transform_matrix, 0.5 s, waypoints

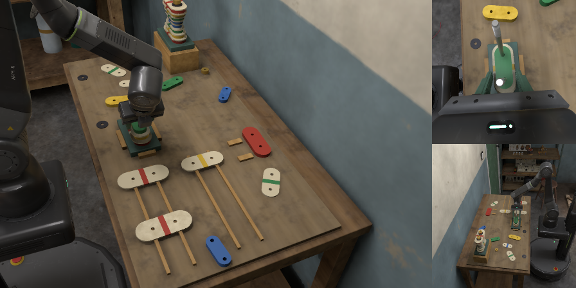R 400 71 84, -2 52 -86, 100 4 0, 50. Camera 250 -843 823, 29 69 -67, 93 -36 4
matrix: -0.034 0.999 -0.024 0.400 0.855 0.041 0.517 0.071 0.517 -0.003 -0.856 0.084; gripper: 0.050

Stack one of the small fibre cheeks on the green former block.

matrix: -0.034 0.999 -0.023 0.408 0.856 0.041 0.516 0.036 0.517 -0.002 -0.856 0.104
